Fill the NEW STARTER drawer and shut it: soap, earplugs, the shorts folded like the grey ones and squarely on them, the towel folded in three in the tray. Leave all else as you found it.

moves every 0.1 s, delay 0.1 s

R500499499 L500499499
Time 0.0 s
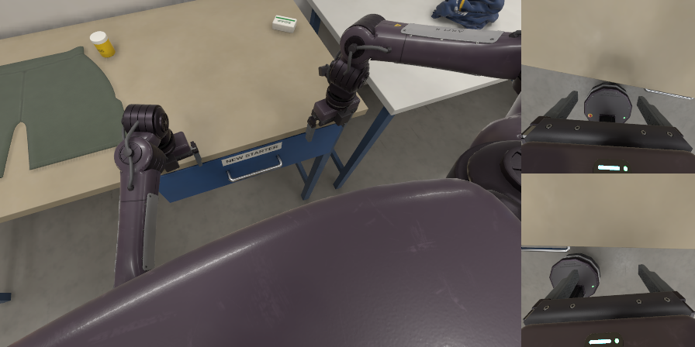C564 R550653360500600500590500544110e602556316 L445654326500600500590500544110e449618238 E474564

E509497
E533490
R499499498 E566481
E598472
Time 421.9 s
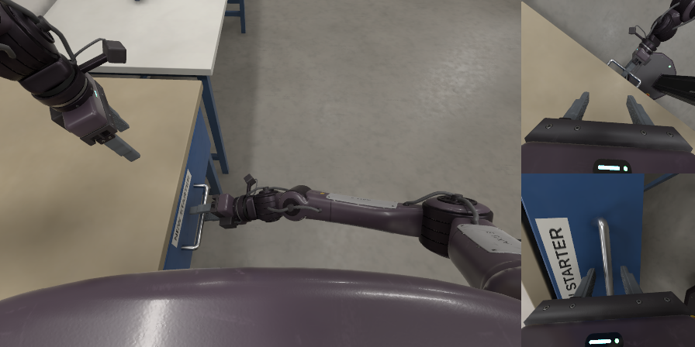C561 R457665311409542504542591498046e584603282 L439597322515598509549500413069e379525261 E500560

R514494499
R517492498500500500503
R521491499
R522490499500500500506e519489498
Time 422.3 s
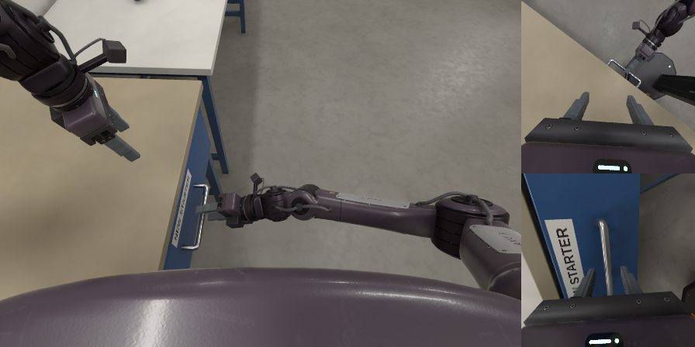C561 R463663311409542504542591498046e589601281 L439597322515598509549500413069e379525261 E500560

R523489498e520488498
R524488498500500499509
R525487498
R526485498500500498506
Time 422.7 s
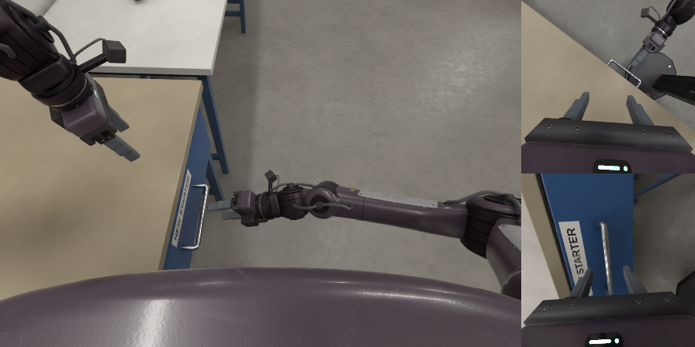C561 R473658310410543505543590498056e599596279 L438597322515598509549500413069e379525261 E500560

R527484497500500496500
R527483497500500496506
R528482497499499496500
R528482497499499495506e519477495
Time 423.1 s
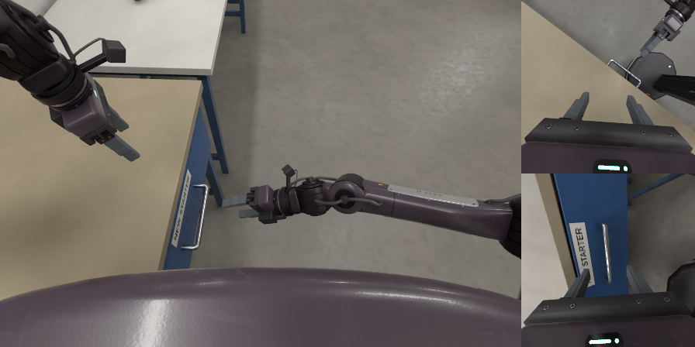C561 R485651310412548505548588498068e609588276 L438597322515598509549500413069e379525261 E500560

R527482497500500495500e518477494
R526483497500500496505
R524485498500500496500
R520486498500500497500
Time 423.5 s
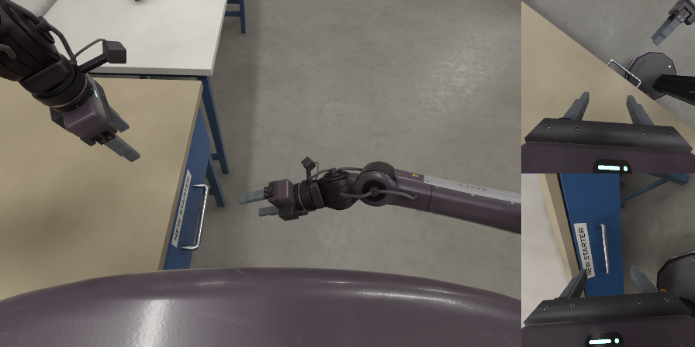C561 R497644309416554504554584497079e617579272 L438597322515598509549500413069e379525261 E500560

R515490498500500498500
R510493498500499498500
R505496499
R502499499500500500500
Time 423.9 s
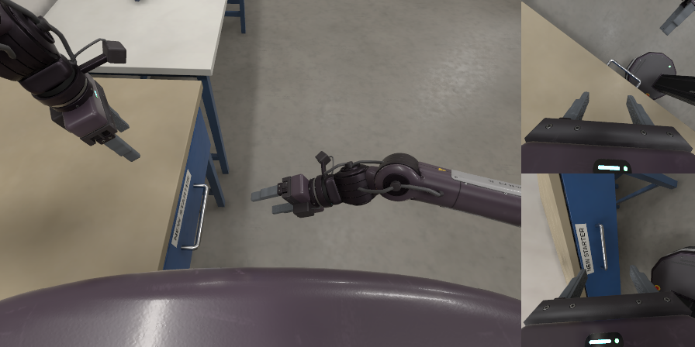C561 R503639308418557504557582497079e622574269 L438597322515598509549500413069e378525261 E500560

hold
hold
R500499499
hold
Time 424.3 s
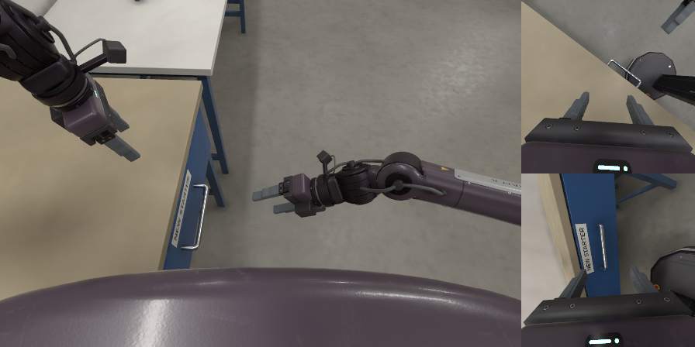C561 R504639308418557504557582497079e622573268 L438597322515598509549500413069e379525261 E500560

hold
hold
hold
hold
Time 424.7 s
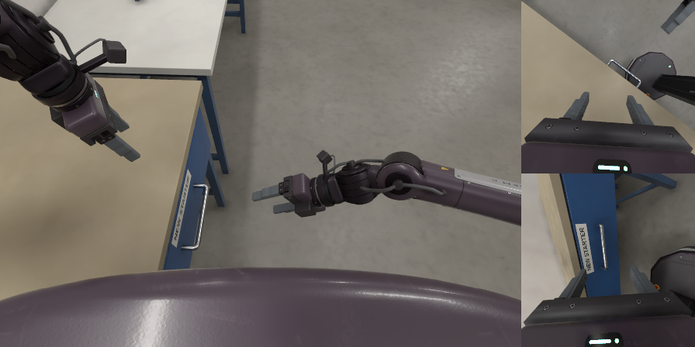C561 R504639308418557504557582497079e622573268 L438597322515598509549500413069e379525261 E500560

hold
hold
hold
hold
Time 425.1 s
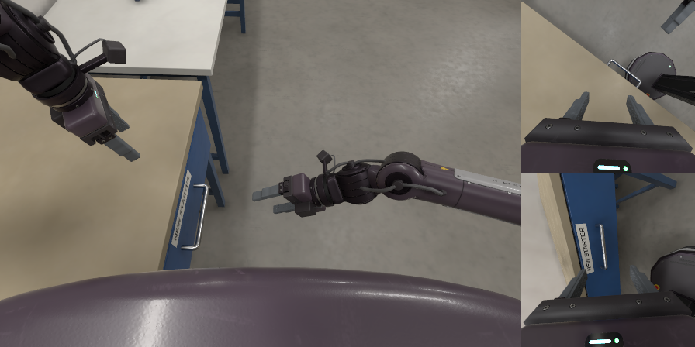C561 R504639308418557504557582497079e622573268 L438597322515598509549500413069e379525261 E500560

done
